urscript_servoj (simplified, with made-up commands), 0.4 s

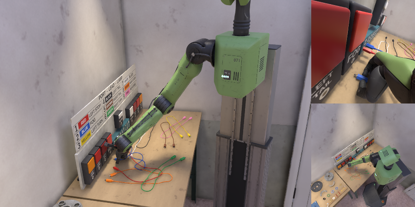R joints -1 33 60 -85 150, 255 -562 -4, 11 -27 -96, -88 -47 3, 3, tips 18 32 106, 19 58 109, 6 43 74, -10 40 66. Torso joints 882. Base. Camera 1180 396 877, -74 -55 -39, -58 81 -4
servoj([-0.0251, 0.5826, 1.0448, -1.4847, 2.6170])
rq_move(246)
set_thumb([0.018, 0.032, 0.106])
set_index([0.019, 0.058, 0.109])
set_middle([0.006, 0.043, 0.074])
set_ring([-0.010, 0.040, 0.066])
set_torso([0.882])
set_base([0.000, 0.000, 0.0000])

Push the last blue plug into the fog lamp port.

servoj([-0.1063, 0.6167, 1.2094, -1.5573, 2.6728])
rq_move(255)
set_thumb([0.018, 0.037, 0.104])
set_index([0.019, 0.053, 0.106])
set_middle([0.006, 0.043, 0.069])
set_ring([-0.010, 0.040, 0.061])
set_base([0.000, 0.000, -0.0001])
